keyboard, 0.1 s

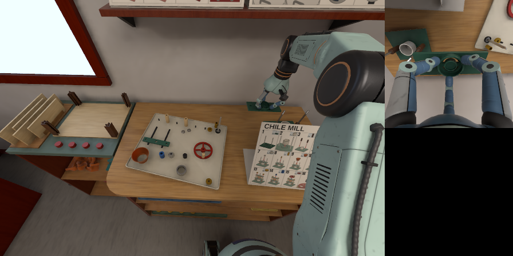R 341 475 532, -2 100 3, -83 -4 55, 49, tips 0 -28 146, 30 18 146, -29 18 147. Base. Camera 701, 0 77 63, 100 0 0

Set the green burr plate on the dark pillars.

> d28 w2 q1 x15
